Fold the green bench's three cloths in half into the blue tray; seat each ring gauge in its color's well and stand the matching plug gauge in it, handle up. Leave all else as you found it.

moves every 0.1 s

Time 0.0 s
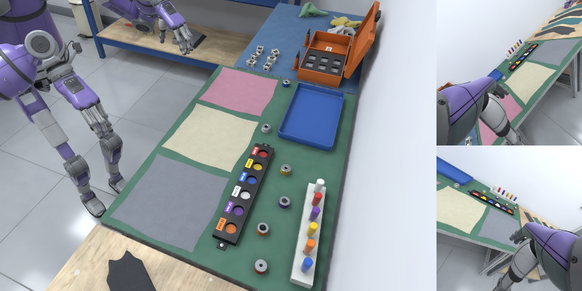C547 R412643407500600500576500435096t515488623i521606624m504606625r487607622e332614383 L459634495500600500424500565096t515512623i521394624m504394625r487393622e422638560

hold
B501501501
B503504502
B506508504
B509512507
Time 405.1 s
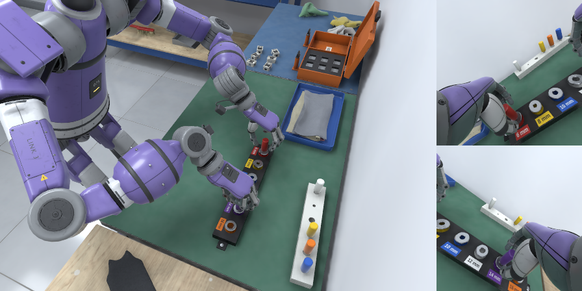C547 R512667357506600497592493461035t515522624i524572626m506572625r490540566e425626323 L534667408510599495408511539035t515478624i524428625m506428625r490460566e496624495

R500491500 L500490500
R499490500 L501488500
R499489500 L501488500
R500488500 L500488500
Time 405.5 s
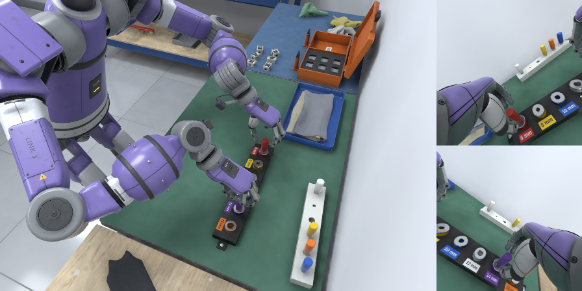C547 R511662357506600497592493461035t515522624i524572626m506572625r490540566e426624322 L534663408510599495409511539035t515478624i524428625m506428625r490460566e497623495

R501488500 L500488500
R500490500 L500490500
R500492500 L500492500
R500494499 L500494500
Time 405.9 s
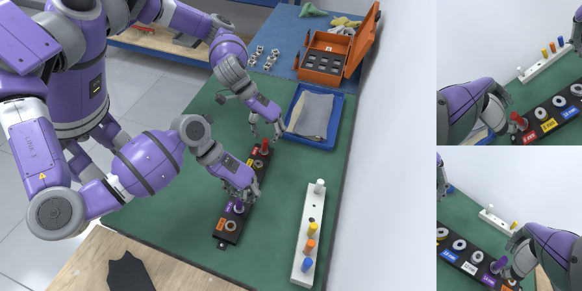C547 R512658357506600497592493461035t515522624i524572626m506572625r490540566e427623321 L534658408510599495409511539035t515478624i524428625m506428625r490460566e498622495

L500497500
R500499500
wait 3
R501500499
R503500498
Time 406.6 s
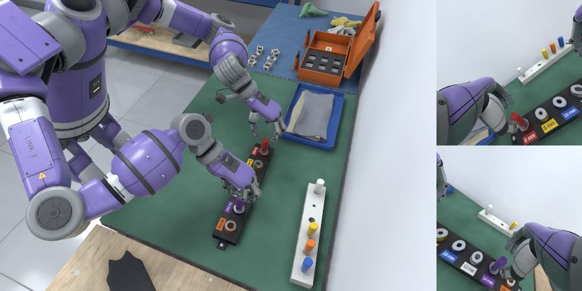C547 R512658357506600497592493461035t515522624i524572626m506572625r490540566e427623321 L534658408510599495409511539035t515478624i524428625m506428625r490460566e498621495

R506499496
R509499493
R512499490
R515499489
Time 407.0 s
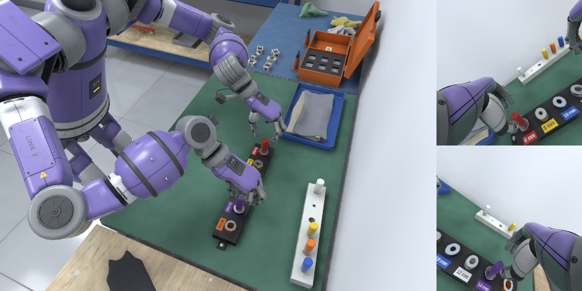C547 R515658354506600497592493461035t515522624i524572626m506572625r490540566e428622321 L534658408510599495409511539035t515478624i524428625m506428625r490460566e498621495

R519499486e508494500
R522500484e509493500
R524500482
R525500481
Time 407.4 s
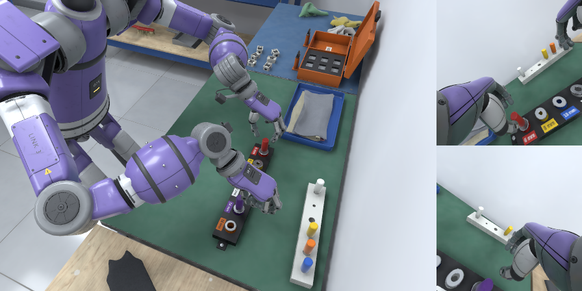C547 R524657347506600497592494461035t515522624i524572626m506572625r490540566e433620322 L534658408510599495409511539035t515478624i524428625m506428625r490460566e498621495

R526500481
R526500480
R525501481
R526500480
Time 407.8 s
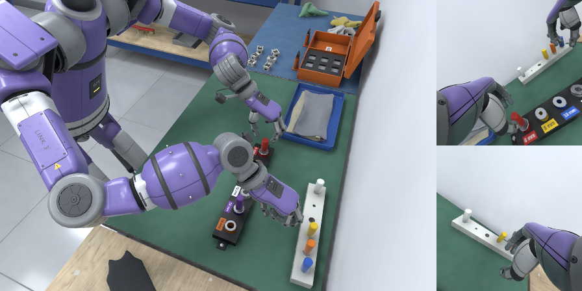C547 R535658339506600497592494461035t515522624i524572626m506572625r490540566e439618325 L534658408510599495409511539035t515478624i524428625m506428625r490460566e498621495

R526500481
R525500482
R524501482
R521501484e515490509
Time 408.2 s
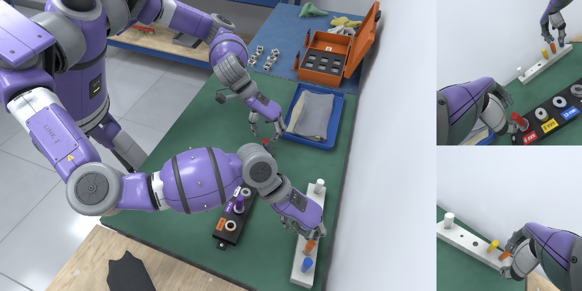C547 R546658331506600497592494461035t515522624i524572626m506572625r490540566e446615329 L534658408510599495409511539035t515478624i524428625m506428625r490460566e498621495

R516502488
R511502491
R507502494
R505502497
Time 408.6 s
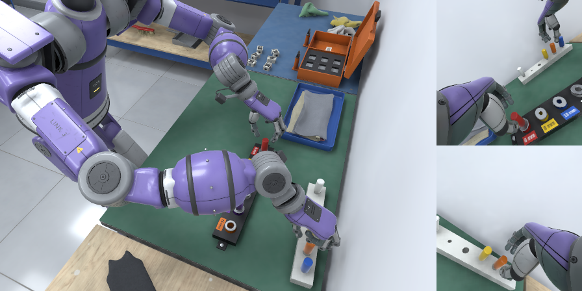C547 R551659327506600497592494461035t515522624i524572626m506572625r490540566e450612332 L534658408510599495409511539035t515478624i524428625m506428625r490460566e498621495

R502502498
R501501499
hold
hold
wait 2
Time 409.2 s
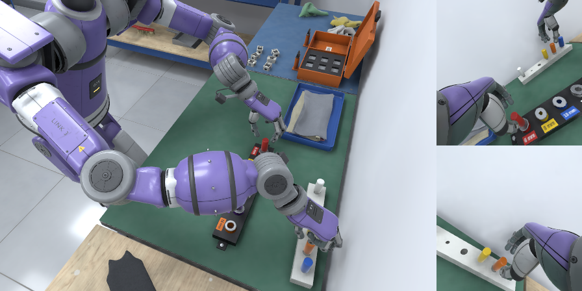C547 R552659327506600497592493461035t515522624i524572626m506572625r490540566e451612333 L534658408510599495409511539035t515478624i524428625m506428625r490460566e498621495

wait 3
R500501500
R500503500
R500505500
R500506500
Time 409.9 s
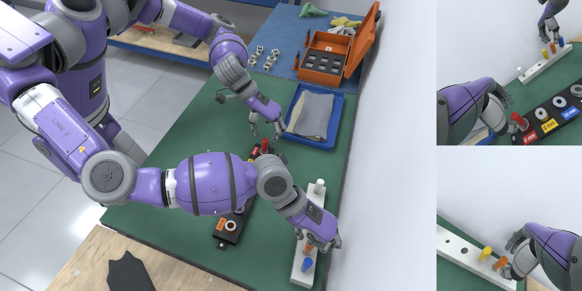C547 R552661327506600497592493461035t515522624i524572626m506572625r490540566e451613333 L534658408510599495409511539035t515478624i524428625m506428625r490460566e498621495

R501508500
R501509500
R500509500
R500509500
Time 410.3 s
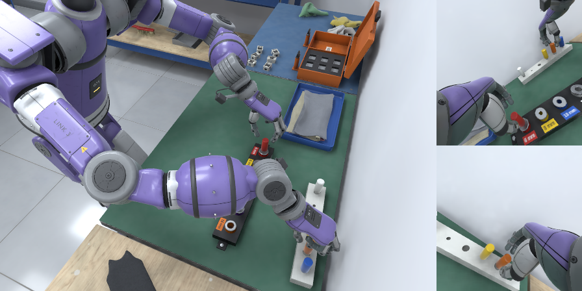C547 R552664327506600497592493461035t515522624i524572626m506572625r490540566e451614334 L534658408510599495409511539035t515478624i524428625m506428625r490460566e498621495

R500510500
R500510500
R500508500
R500507500t500501500i500499500
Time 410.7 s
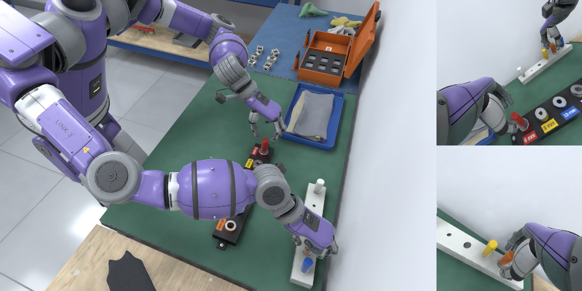C547 R552668327506600497592493461035t515522624i524572626m506572625r490540566e451615335 L534658408510599495409511539035t515478624i524428625m506428625r490460566e498621495

R500505500
R500503500
R500501500
hold
Rt500503500i500498500m500499500
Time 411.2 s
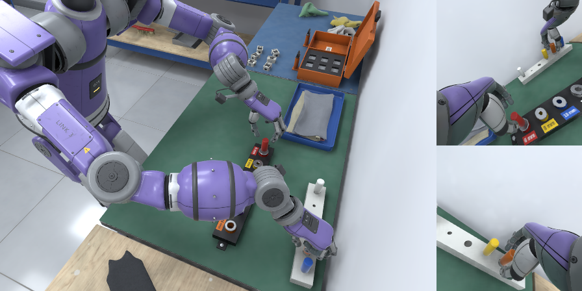C547 R552669327506600497592493461034t515523624i524571626m506572625r490540566e451616336 L534658408510599495409511539035t515478624i524428625m506428625r490460566e498621495

Rt501507499i500496499m500497499r500500499
Rt500503500i500496500m500496500r501500500
Rt500504499m500498499
Rt500499500m500499500r500500501
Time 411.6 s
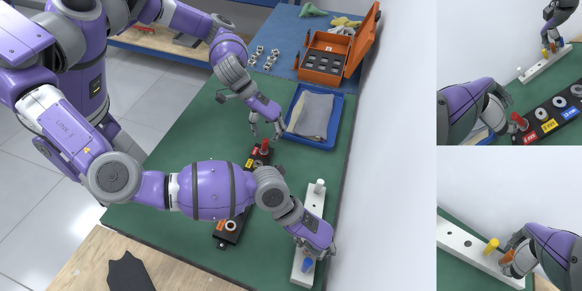C547 R552669327506600497592493461025t515528624i524567626m506568625r491540566e451616336 L534658408510599495409511539035t515478624i524428625m506428625r490460566e498621495

Rt500502500i500499500m500499500r499500500
Rt500506499i500497499m500497500r499501498
Rt500502501i500498500m500497501r500501500
Rt500502500i500497500m500499500
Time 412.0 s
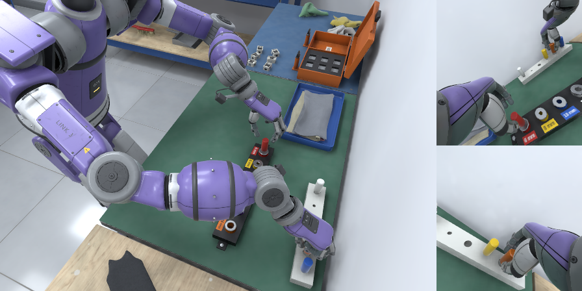C547 R552669327506600497592493461019t515531624i524565625m506566625r490541565e451616336 L534658408510599495409511539035t515478624i524428625m506428625r490460566e498621495

Rt500498500i500500501m500499500r500499501
Rt500501500i500499500
Rt500505499i500498499m500497499r500500499
Rt500501500i500498499m500497500r501500500
